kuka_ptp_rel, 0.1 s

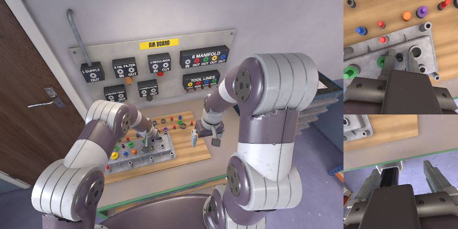R joints 10 6 17 126 0 31 -10, 338 -239 251, 0 0 -100, 0 -100 0, 94. L joints -26 39 35 78 0 8 0, 506 -26 96, 30 -15 -94, -43 -90 0, 25. Torso joints 778. Base. Camera 18 -19 850, 63 -15 -76, -23 -97 0

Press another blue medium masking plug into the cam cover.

R: PTP_REL {A1 -0.05, A2 0.08, A3 -0.02, A4 -0.09, A5 -0.02, A6 0.06, A7 0.06}
L: PTP_REL {A1 1.55, A2 0.93, A3 -1.68, A4 -1.58, A5 1.91, A6 3.63, A7 -2.33}
